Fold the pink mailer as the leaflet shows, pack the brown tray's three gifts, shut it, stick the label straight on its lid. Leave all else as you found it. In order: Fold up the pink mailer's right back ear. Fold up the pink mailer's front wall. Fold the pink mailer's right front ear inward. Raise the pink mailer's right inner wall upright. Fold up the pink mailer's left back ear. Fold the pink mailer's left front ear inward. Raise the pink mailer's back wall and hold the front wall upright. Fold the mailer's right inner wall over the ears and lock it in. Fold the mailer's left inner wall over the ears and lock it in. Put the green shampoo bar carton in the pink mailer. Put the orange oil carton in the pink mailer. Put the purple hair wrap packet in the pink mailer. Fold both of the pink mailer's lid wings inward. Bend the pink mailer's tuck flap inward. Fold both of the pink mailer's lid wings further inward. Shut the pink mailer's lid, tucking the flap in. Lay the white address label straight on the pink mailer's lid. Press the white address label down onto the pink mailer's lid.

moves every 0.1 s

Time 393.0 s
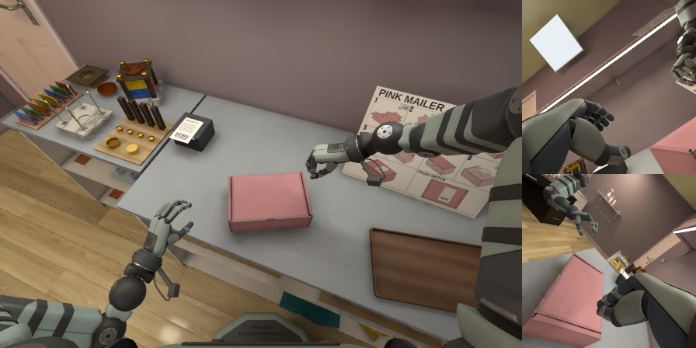C555 R535633342478598497406480527000t512533604i518540605m503541604r489542602e578541296 L455640314552541575503587450045t513489604i518432606m503432605r490432602e385606256 E500554

B503504498
B503504498
Ri501501500 B503504498
B503505498
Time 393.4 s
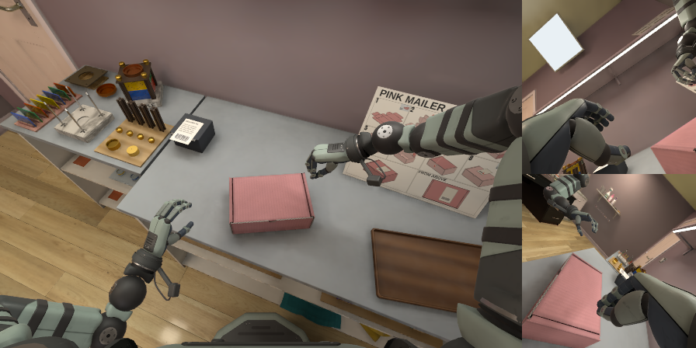C555 R535632342478598497406480527000t511533604i518540605m503541604r489542602e578541296 L455640314552541575504587450045t513489604i518432606m503432605r490432602e385606256 E500554

B503505497
Ri500501500 B502505497
B502504498
B503504498
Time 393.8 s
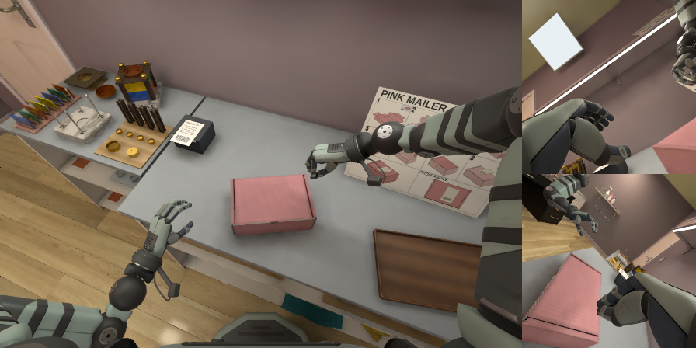C555 R535632342478598497406480527000t511534604i518540605m503541604r489542602e578541296 L455640314552541575504587450045t513489604i518432606m503432605r490432602e386606256 E500554

B503505497
B503505497
B503505498
B503504498
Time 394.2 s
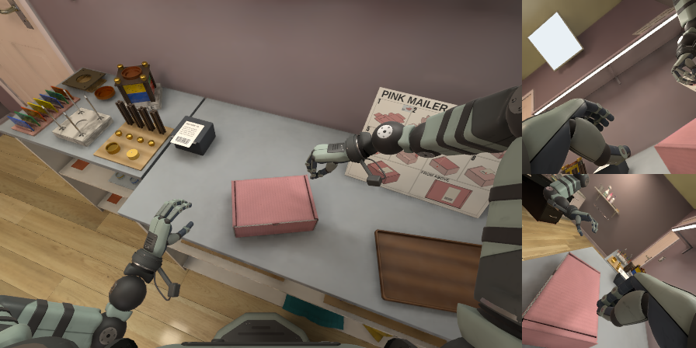C555 R535632342478598497406480527000t511534604i518540605m503541604r489542602e578541296 L455640314552541575504587450045t513489604i518432606m503432605r490432602e385606256 E500554

B503504498
B503504498
B502504498
B502504498
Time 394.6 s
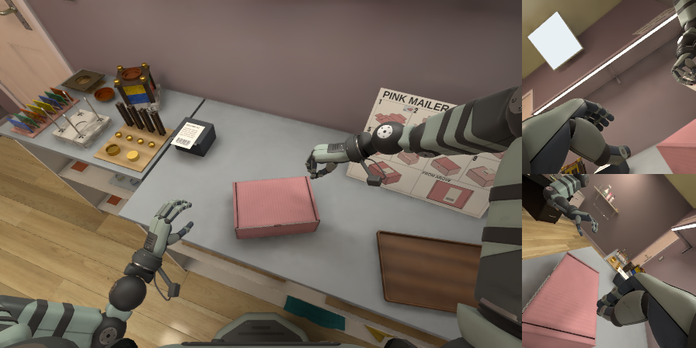C555 R535632342478598497406480527000t511534604i518540605m503541604r489542602e578541296 L455640314552541575504587450045t513489604i518432606m503432605r490432602e385606256 E500554

B502504498
B502504498
B502503498
B502502498
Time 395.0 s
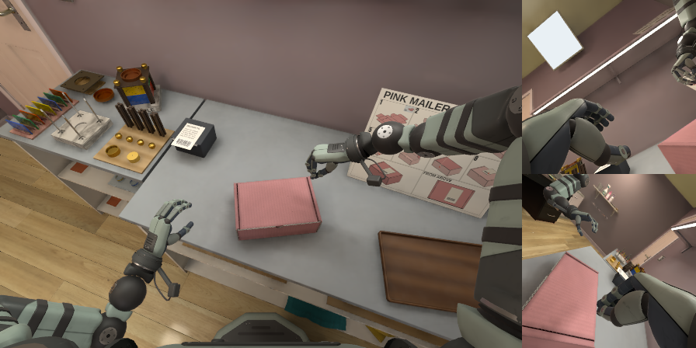C555 R535632342478598497406480527000t511534604i518540605m503541604r489542602e578541296 L455640314552541575504587450045t513489604i518432606m503432605r490432602e386606256 E500554

B502502499
B501502499
B501502499
hold
